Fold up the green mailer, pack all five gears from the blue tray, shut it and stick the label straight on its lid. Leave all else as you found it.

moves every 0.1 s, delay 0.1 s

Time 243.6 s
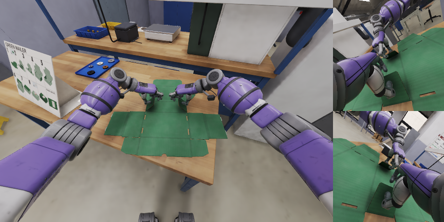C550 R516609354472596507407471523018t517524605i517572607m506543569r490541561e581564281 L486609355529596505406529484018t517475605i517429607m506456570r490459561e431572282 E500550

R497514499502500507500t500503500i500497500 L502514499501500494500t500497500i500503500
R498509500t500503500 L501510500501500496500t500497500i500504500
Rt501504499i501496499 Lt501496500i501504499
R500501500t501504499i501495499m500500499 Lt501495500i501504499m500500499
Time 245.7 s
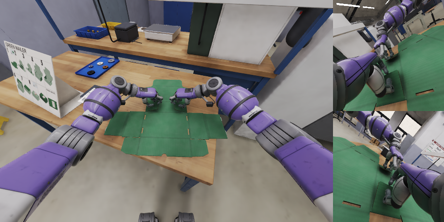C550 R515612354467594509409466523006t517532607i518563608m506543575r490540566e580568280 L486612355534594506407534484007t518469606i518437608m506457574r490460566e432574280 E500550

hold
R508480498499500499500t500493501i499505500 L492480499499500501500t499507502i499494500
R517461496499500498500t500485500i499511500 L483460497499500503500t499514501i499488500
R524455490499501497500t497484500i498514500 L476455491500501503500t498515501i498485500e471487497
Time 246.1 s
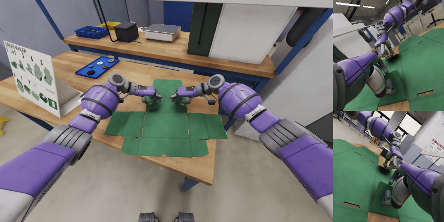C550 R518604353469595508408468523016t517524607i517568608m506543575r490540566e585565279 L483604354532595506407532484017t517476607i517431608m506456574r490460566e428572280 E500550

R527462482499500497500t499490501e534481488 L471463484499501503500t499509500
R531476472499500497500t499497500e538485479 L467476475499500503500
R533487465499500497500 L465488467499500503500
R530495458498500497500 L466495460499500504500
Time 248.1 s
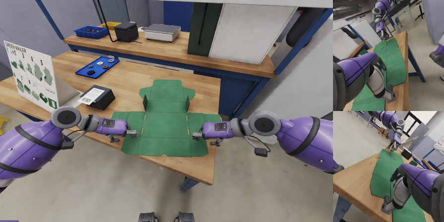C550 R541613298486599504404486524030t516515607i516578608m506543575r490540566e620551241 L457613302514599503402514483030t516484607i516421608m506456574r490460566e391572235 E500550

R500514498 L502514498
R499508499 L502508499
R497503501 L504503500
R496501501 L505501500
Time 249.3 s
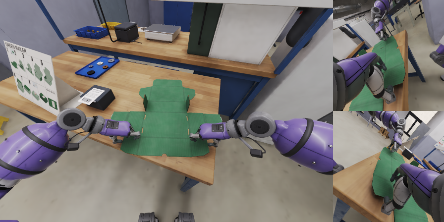C550 R538611298487599504404486524032t515514608i516578608m506543575r490540566e619553242 L460611301513599503402513484032t515486608i516421608m506456574r490460566e392573236 E500550

R492487500t501504498 L507487499
R491487500 L509487500t501497498
R489488500t501504498 L511488499
R487488500e497500508 L513488499
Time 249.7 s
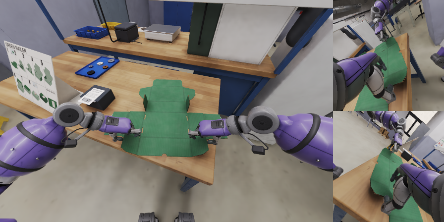C550 R536605298487599504404487524030t516516607i516578608m506543575r490540566e619552244 L462605301513599503402513484031t516484607i516421608m506456574r490460566e392572239 E500550

R485490500e496502509 L514490499t501498499
R484492501e495504510 L516492499
R483494500 L517494499
R481497500 L519497499
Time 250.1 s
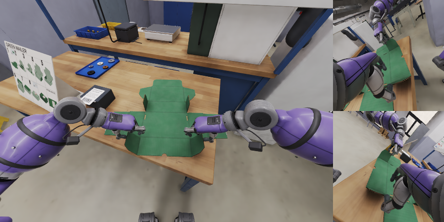C550 R529600299487599504404487524027t516518606i516578608m506543575r490540566e618553248 L469600301513599503402513483028t516482606i516421608m506456574r490460566e394573243 E500550

R479502501t500499500 L521502499
R478508501t500502500i500498500 L523508499t501498500i500503500
R478514501500500503500t500501501m500500499 L522514499500500496500
R480518500501500506500t500503500i501494498m500500497r500500498 L520511500501500493500t500496500i500504499m500500498r500500498
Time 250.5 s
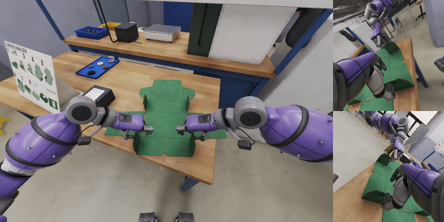C550 R521600299486599504404485524020t517524605i516577608m506543575r490540566e613558253 L477602300515599503403515483026t516481606i516424608m506456574r490460566e399578245 E500550

R484520500501500508500t500507499i502488496r500500497 L517511499501500492500t500495499i501505498m500500497r500500497
R486513499502500508500t501511497i502488495m500500497r500500497 L515511498501500493500t501494499m500500497r500500497
R490513499502500507500t501505499i501496499m500500497r500500497 L510513498501500493500t500497500i500502500m500500497r500499498
R493514499502500507500t501502501i500500502m500500497r500500497 L506514499502500493500
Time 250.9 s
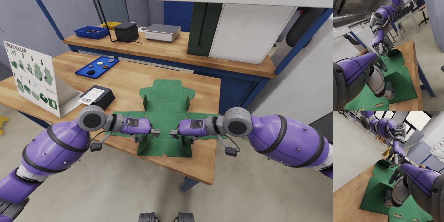C550 R515607299476597506406475524008t517531603i518565604m506544570r490540562e611563251 L483607300525597504405525484018t516476605i517428606m506456571r490459563e402582242 E500550

R495515499502500507500t500498502i499503503m500500497r500501498 L504515499502500493500t500498500i500502500m500500499
R497513499502500507500t500500501i499500501 L503514499501500493500i500503500
R499509499t500502500i500497500m500501500r500501500 L501509499t501497500i500503500
Rt501504499i501496499m500500501r500500501 L500503500t501497500i500504500r500500499
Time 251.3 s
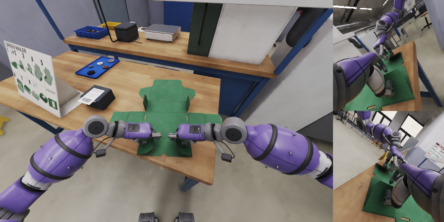C550 R513612298467594508409466523007t517532604i518565606m506544568r490541560e611566248 L485612299534594506407534485014t516473605i517431607m506456570r490459562e403584237 E500550

R500501500t501504499i501495499 Lt501496500i500504499m500500499
Rt501505499i501496499 Lt501495499i501505499
Rt500501501i500499501 Lt501494499i501505499m500500499r500500499
Lm500500499
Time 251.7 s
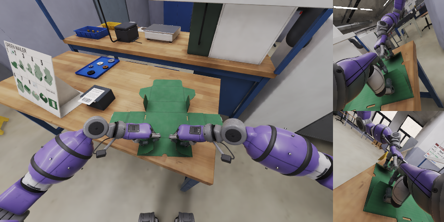C550 R513612298467594508409466523001t518536604i519561605m506544569r490541561e611566248 L485612299533594506407534484006t518467604i518436606m506456569r490459561e403584237 E500550

Rt500500501i500499501m500500501
Rt499496502i499501502m500500506r500499505 Lt500497500i500503500
Ri499501502 Lt500497500i500504500
Rt500496501m500500502 Lt500496499i500504499r500500499
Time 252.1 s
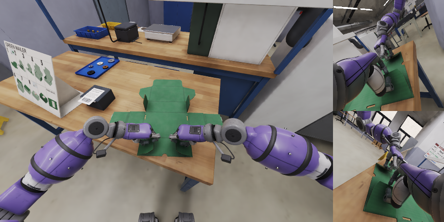C550 R513612298467594508409466523004t517534606i518562608m506543573r490540565e611566248 L485612299533594506407534484000t518463604i518440605m506456568r490459561e403584237 E500550

Rm500500501 Lt499506502i499497503m500500502r500501505
Rt500498501 Lt500507502i499495503
R500500500500500501500t500498501 Lt500506502i499495503m500500502
Ri500500499 Li499497502m500500502r500500502
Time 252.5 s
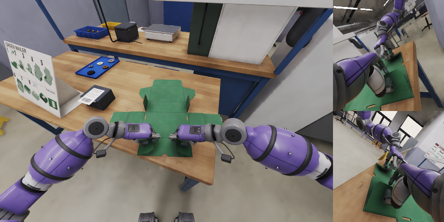C550 R513612298467594508409466523006t518532606i518563608m506543574r490540566e611566248 L485612299533594506407534484006t518468606i518437608m506456570r490460565e403584237 E500550

Lm500500502
Lm500500502
Lm500500502
Lm500500502
Li500500499m500500502
Li500501499
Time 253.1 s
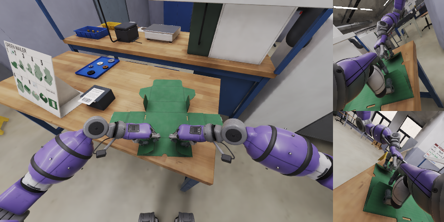C550 R513612298467594508409466523007t518531606i518563608m506543574r490540566e611566248 L485612299533594506407534484008t518469606i517436609m506457573r490460566e403584237 E500550

hold
Li500502499
hold
hold
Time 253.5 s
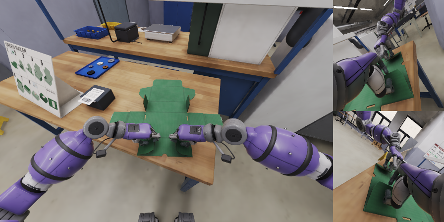C550 R513612298467594508409466523007t518531606i518563608m506543574r490540566e611566248 L485612299533594506407534484007t518469606i518436608m506457574r490460566e403584237 E500550

R508481499500500498500t500494501i500505500 L492481499500500501500t499505501i499496500
R516462498499500497500t499488501i499510500 L484462499500500502500t499509499i499490500
R523457500499500497500t498485501i498514500 L476457501500500503500t498514501i498485500
R529464504499500497500 L471464506499500504500
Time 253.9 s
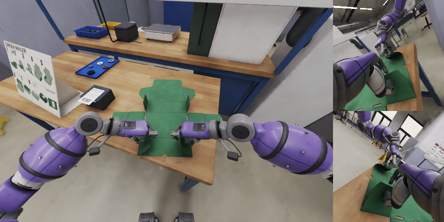C550 R518602298469595508408468523019t517522607i517570608m506543574r490540566e615558247 L480602299531595506407532484017t517475606i517430608m506457574r490460566e397578239 E500550

R537474512499500496500t499496500 L464474515499500504500
R541487518499499496500 L461486521499500503500i500499500
R543495523499500497500t500500499 L458495526499500503500t500501500
R544499525499500497500 L457499528499500504500
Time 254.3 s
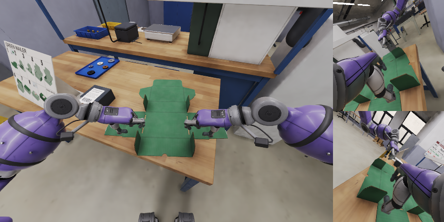C550 R534592303474596507406474523030t516516608i516578608m506543574r490540566e620549243 L464592306526596505405527484030t516484607i516422608m506457574r490460566e392571243 E500550

R543502525499500497500 L459503528499500504500
R544504527499500496500 L459504530499500504500
R542505527499500496500e498499508 L461505529499500504500
R542507527499500496500 L460507530500500504500
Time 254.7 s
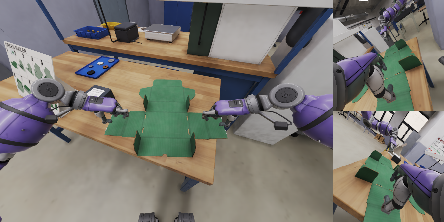C550 R555593316479598505405479524030t516516607i516578608m506543574r490540566e620547245 L445593320521598503404521484030t516484607i516422608m506457574r490460566e392567249 E500550

R538513525499500496500 L463513528500500504500
R532522521499500496500 L470522523500500504500
R518535514499500496500 L483535515499500505500
R505543506499500496500 L496542506
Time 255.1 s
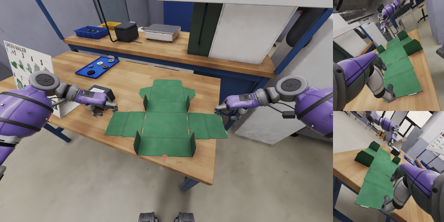C550 R568600324483599504404483524030t516516607i516578608m506543574r490540566e617552249 L432600329517598503403517484030t516484607i516422608m506457574r490460566e395567256 E500550

R499530501 L501530501500499503500
R499510499 L501511499
L500501499
hold
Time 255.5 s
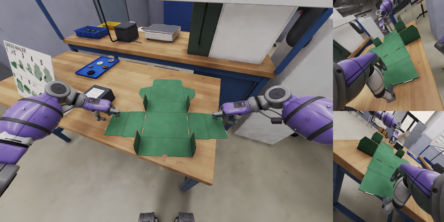C550 R568610325486599503404486524030t516516607i516578608m506543574r490540566e616555250 L432610330514599502402514483030t516484607i516422608m506457574r490460566e397569255 E500550

R500502500 L500502501
R500509502 L502509500
R501516503 L503516499
R500515502 L503515499
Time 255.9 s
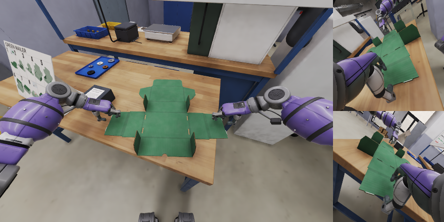C550 R568613325486599503404486524030t516516607i516578608m506543574r490540566e615557251 L432613330514599503402514483030t516484607i516422608m506457574r490460566e398571255 E500550

R498508501 L503508500
R497503500 L503503500
R496501500 L504501500
R495501500 L505501500
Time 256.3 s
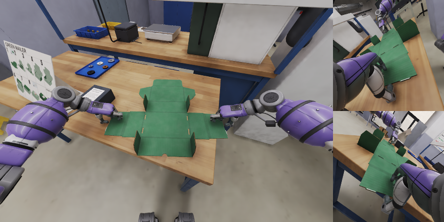C550 R567616325486599503404486524030t516516607i516578608m506543574r490540566e614558251 L434616330514599503402514483030t516484607i516422608m506457574r490460566e398572255 E500550

R496499500 L505500500
R497495500 L503496500
R498490500 L502491499
R497488500e503492501 L502488500t501499499
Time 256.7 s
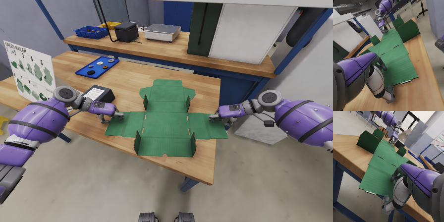C550 R566615325486599504404486524031t516515607i516578608m506543574r490540566e614557251 L435615329513599502402514483031t515485608i516422608m506457574r490460566e398571255 E500550

R497487500 L503487500
R495485500t501502500 L505485500
R493485500 L507485500
R491485500t501502499 L509484500
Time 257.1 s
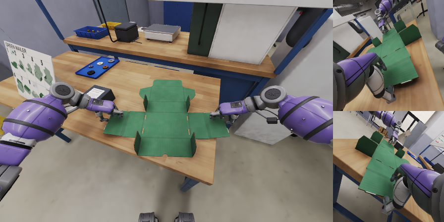C550 R565608325487599504404486524032t515514608i516578608m506543574r490540566e615554252 L436609329513599503402513483032t516486608i516422608m506457574r490460566e397570255 E500550

R490485500t501503498 L510485500t500497498
R488485500 L512485500
R486486500 L514486500
R484487501t501502499 L516487499
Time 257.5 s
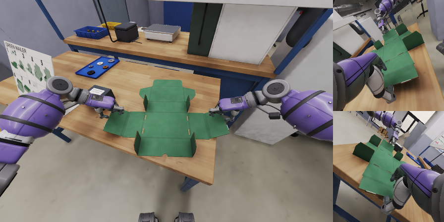C550 R561602326487599504404486524030t516516607i516578608m506543574r490540566e615553253 L440602329513599503402513483030t516485607i516422608m506457574r490460566e397569257 E500550

R482490501t501502499 L518489499
R480492501 L520492500
R479495500 L521496500
R479500501 L521500500
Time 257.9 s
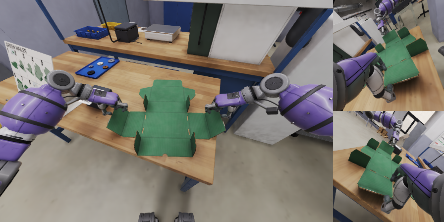C550 R555598326487599504404486524029t516517606i516578608m506543574r490540566e614553255 L446598329513599503402513483029t516483607i516422608m506457574r490460566e398569259 E500550

R483503501500499502500t500498502i499502502 L517503500500500498500t500502502i499498503
R499499500500497507500t499490511i499508511 L501499500500502492500t500510511i499492511
R515489500502495514500t499485517i499509517 L485491501501504485500t499515517i499488517
R526483498503495518500t497482514i500514513 L474484500502506482500t498518514i500485512
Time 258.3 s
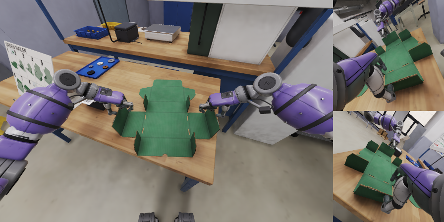C550 R553595326477597504405477520043t516507618i514587620m506543574r490540566e614554254 L448595329523597503404524486043t516493618i514412620m506457574r490460566e399570258 E500550

R528487497503494518500t500484506i501512506 L473487498502506482500t499517506i501486505
R528497497502494518500t502488500i501515499 L472497498501506482500t503513500i501490500
R525509496502494518500t501493499e496510498 L475509497501506482500t501507499i500492499
R514520497502494518500t500495499 L486520498501506482500
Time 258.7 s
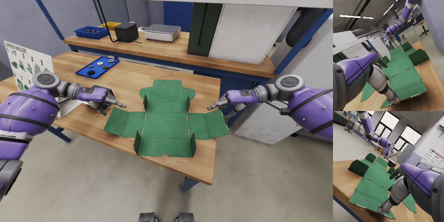C550 R563593324452588505413452511069t516490623i515604624m506543574r490540566e615557251 L438593328549587502413549495070t516511623i515396624m506457574r490460566e399571258 E500550

R504526499503495516500i500501500 L496526499501505484500
R499520500502496510500t500499500 L501519500501504490500
R499508500500498504500 L501507500
hold
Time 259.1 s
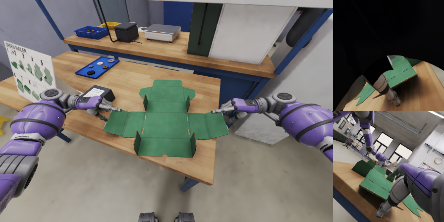C550 R564600324438578504422438505072t515487623i515606624m506543574r490540566e609563254 L437600328562578500422562500071t515512623i515396624m506457574r490460566e404573261 E500550

hold
R487504500 L514505499
R474508500 L527509499
R469509500 L532509499
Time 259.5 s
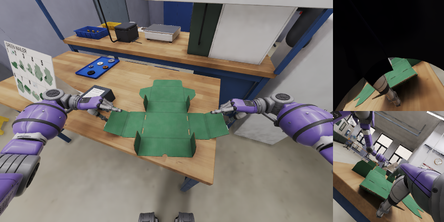C550 R560601324438579504422438505072t515488623i515605624m506543574r490540566e608565254 L441601328562579500421562500071t515512623i515396624m506457574r490460566e406576260 E500550

R471507501 L530506499
R472504501e497504502 L528504499e504508495
R474503500e497503502 L525503499e504507496
R480501500 L520501499e504506497
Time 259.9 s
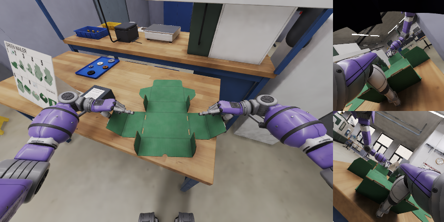C550 R547603324438579504421438505072t515487623i515605624m506543574r490540566e607567254 L454603327561579500421561500071t515512623i515396624m506457574r490460566e408579258 E500550

R485499500 L516499500e504504498
R490494500 L510495500t499500500
R494488500 L506489500
R495485500t500505502 L505485500
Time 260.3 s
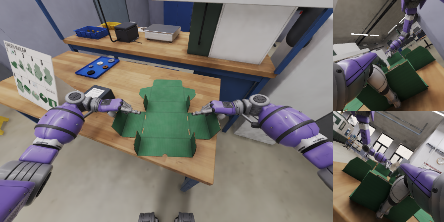C550 R542601324439579504421439505076t515483621i515605624m506543574r490540566e606567255 L459601327561579500421561500076t515517621i515396624m506457574r490460566e408579258 E500550

R494483501t500506502 L506483500t500493502
R493482501t500508503 L508482500t500492503
R491481500t500509503 L510481499t500490503
R488481500t500510504 L512481499t500489504
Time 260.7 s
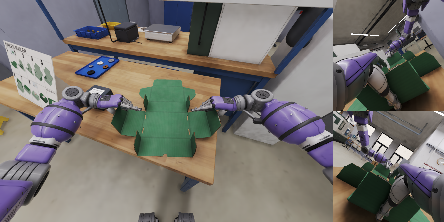C550 R540595324439579504421439505077t515482621i515605624m506543574r490540566e608565255 L461595327561579500421561500077t515518621i515396624m506457574r490460566e408579258 E500550

R485482500t501511504 L514482500t501488504
R484484501t501512504 L516484500t501488504
R484487501500500501500t501512504 L516487500t501487504
R489493500t501512504 L511493500t501487504
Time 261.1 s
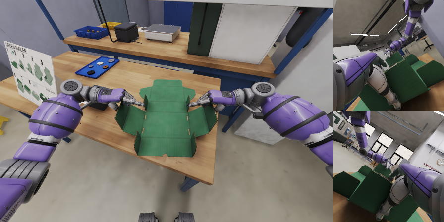C550 R535587325439579504421439505074t515485622i515605624m506543574r490540566e608563257 L466587327560580500420560500075t514516622i515396624m506457574r490460566e408578260 E500550

Rt501511503 L506499500t501487504
R498502500r500500501 Lt502489503
hold
Lt502493502
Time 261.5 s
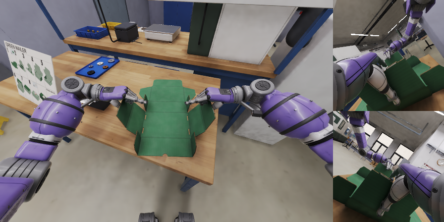C550 R533586325440580504421439505069t515490623i515605624m506543574r490541566e608563257 L468586326561580501420561500066t515507624i515396624m506457574r490460566e408578260 E500550

Rt502506502 Lt501496501
R501502500 L499502500t501497501
R514504500499500498500e505493498 L485503501500500503500t501498501
R531505500499500493500t502505501r500499501 L468504502500500507500t501499500
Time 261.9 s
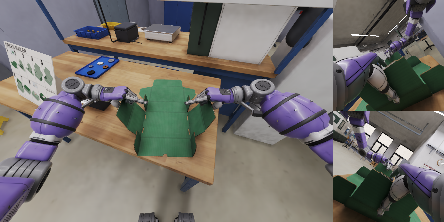C550 R535586324441580504420440505067t515492624i515605624m506543574r490541566e609562256 L466586326560580500420560500066t515507625i515396624m506457574r490460566e407578260 E500550

R539497500499500491500t501502500 L460497502500499509500t501501500
R536488499499500490500t500498499 L464488500499500510500t500504499
R523474499499500490500t499494499 L477473500500500511500t499505499
R508464500499500490500r500500499 L492464501500500510500t499504499
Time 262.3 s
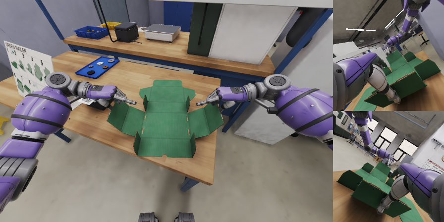C550 R549584324451587503413451506066t516493624i515605624m506543574r490540567e614555255 L452584327549587500413549500068t516509624i515396624m506457574r490460566e401570261 E500550

R500473500499500493500t499496499 L500473501500500506500
R500488500
hold
L500500500500500500500
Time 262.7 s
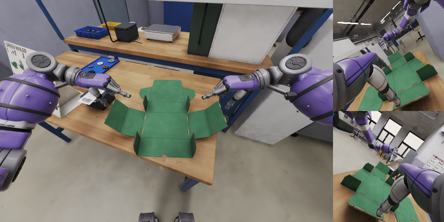C550 R550575324458591503409458506071t515488623i515605624m506543574r490540566e614551256 L451575327542591500409542500071t515512623i515396624m506457574r490460566e400567263 E500550

hold
Ri501500500m500500503r500500501
Ri502500500m499501518r500499512
Ri504501500m498519540r499507536
Ri505502500m498550544r497541552
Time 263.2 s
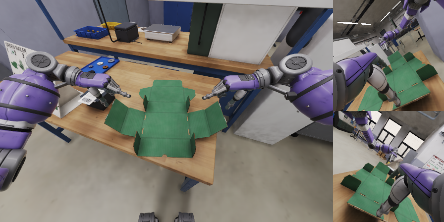C550 R550575324458591503410458506075t515488623i519603625m505553607r489541594e614551256 L451575327542591500409542500071t515512623i515396624m506457574r490460566e400567263 E500550

Rm499559529r498559541
Rm500542509r499552516
Rm500519500r499529500
Rr500513498
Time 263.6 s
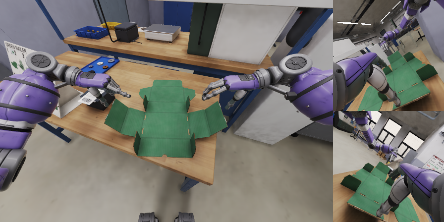C550 R550575324458591503410458506096t515488623i521605624m504606626r488603622e614551256 L451575327542591500409542500071t515512623i515396624m506457574r490460566e400567263 E500550

hold
R494499500500501499500t500502501i500499501m500498500r500501500 L503499505500500502500t500495501i500504501
R476497499499506495500r500499500e500495503 L512497520500500507500t500489501i500509501
R458497498497510492500e498494508 L520497534500500512500t500486501i500512501
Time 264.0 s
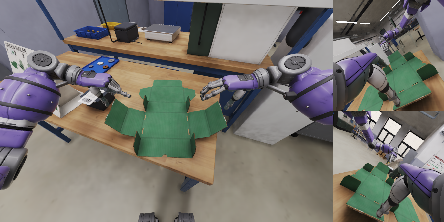C550 R546574324461592503409461510096t515489623i521604625m504605625r488605622e614551257 L453575331539592500408539500064t515508624i515401626m506457574r490460566e402565267 E500550

R451502498497511491500e494497513 L524499541500500514500t500489501i500509499
R451508499497512491500 L524503540500500514500i500509491
R452512499497512491500 L525508538500500514500i500511484
R451515498497512491500 L526516536501500515500t500500497i501510484
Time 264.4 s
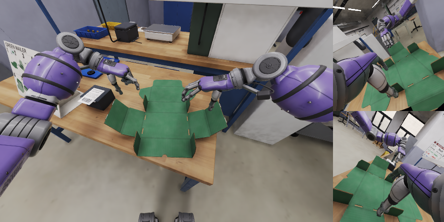C550 R524578323477597504407477529096t515490624i521603625m504604625r488605622e610550264 L464577349517599499401517500043t515496625i515420613m506457574r490460566e415556284 E500550

R453517499498512491500 L525523532501500515500t500496493i501510491
R455520499498512491500 L522529527501500513500t500491486i501510497
R460528499497512491500 L518537522501499509500t500489484i501506500
R468536500497512491500 L512542515501499505500t501490488i501505500
